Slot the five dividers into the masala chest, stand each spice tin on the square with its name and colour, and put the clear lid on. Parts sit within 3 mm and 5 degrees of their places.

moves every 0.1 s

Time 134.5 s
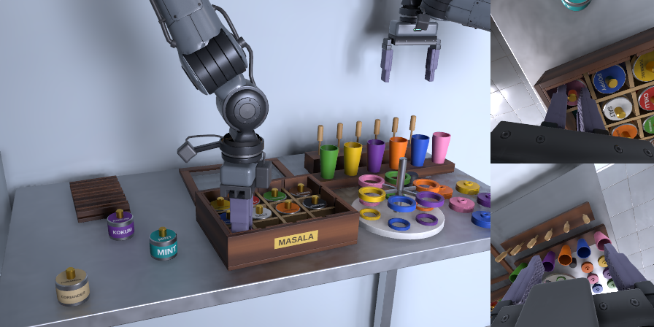C521 R590568551500600500600500508094e652538491 L495608443500600500520500598019e452474449

hold
hold
hold
L499487500500500500513
L497475500
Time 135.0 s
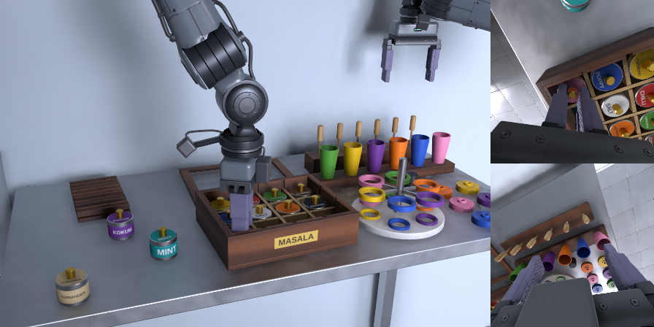C521 R590568550500600500600500508094e652538491 L494604443500600500520500598019e452472450

L484472501
L471476502
L459486503
L453496503
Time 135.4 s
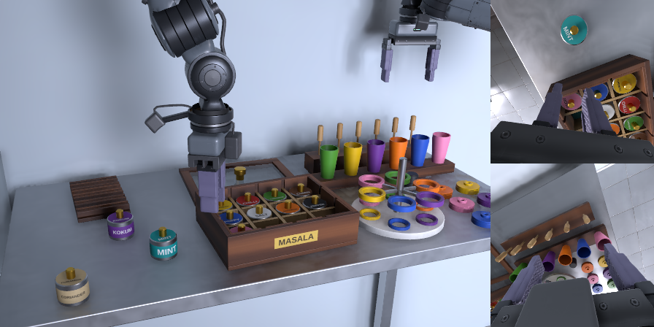C521 R590568551500600500600500508094e652538491 L480596444500600500520500598032e449458455

L451500503
L455501503
L466505502
L478509502
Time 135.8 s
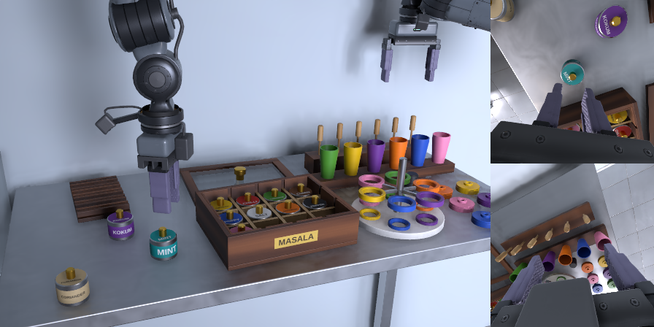C521 R590568551500600500600500508094e652538491 L463597445500600500520500598032e449453457

L490507501
hold
hold
hold
L501513500500500500496
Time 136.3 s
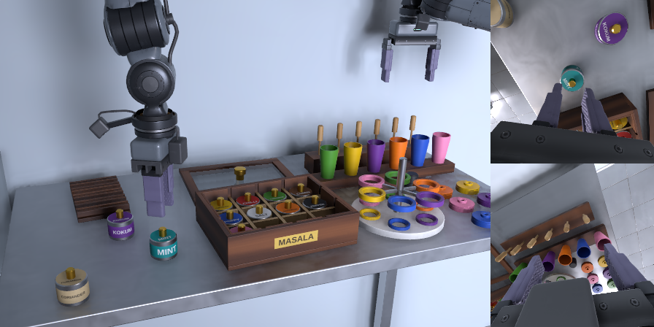C521 R590568551500600500600500508094e652538491 L461599445500600500520500598032e449455456

L501526500
L501527500
L500521500
L499511500
